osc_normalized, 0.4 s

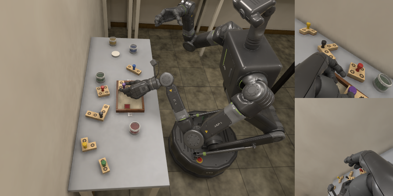R 427 -175 299, 6 100 -5, 100 -6 3, 96, tips 15 -12 123, 21 106 124, 4 106 125, -13 107 122, -28 104 102. L 628 64 60, 68 -49 -55, -60 -80 -3, 21, tips 15 -22 124, 15 -72 125, 7 -44 72, -10 -41 65, -21 -39 59. Camera 586 764 851, -7 -63 -78, -100 -1 10

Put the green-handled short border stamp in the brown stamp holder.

[-0.001, 0.002, 0.001, 0.000, 0.000, 0.000, -1.00, 0.000, 0.000, 0.000, 0.000, 0.000, 0.000, 0.000, 0.000, 0.000, 0.000, 0.000, 0.000, 0.000, 0.000, 0.000, 0.024, 0.560, 0.077, -0.001, 0.012, 0.100, 0.23, -0.001, 0.054, 0.000, 0.000, -0.047, 0.000, 0.000, -0.001, 0.008, 0.000, 0.006, 0.007, 0.000, 0.000, 0.000]
